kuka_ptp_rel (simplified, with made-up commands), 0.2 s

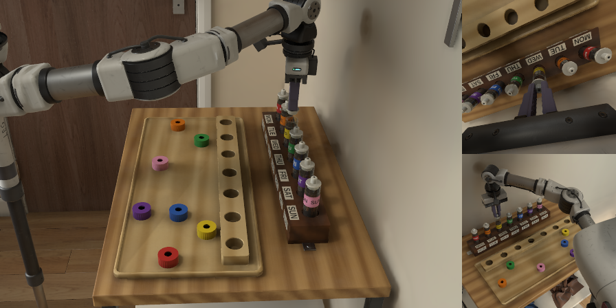R joints 2 103 -88 58 -81 98 -132, 816 302 156, 1 0 -100, -15 99 0, 11. Torso joints 600. Base. Camera 939 -804 696, -20 83 -53, 97 25 2

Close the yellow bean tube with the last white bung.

PTP_REL {A1 0.09, A2 -0.29, A3 -0.13, A4 0.28, A5 -0.14, A6 -0.31, A7 0.14}
GRIP(0.4)
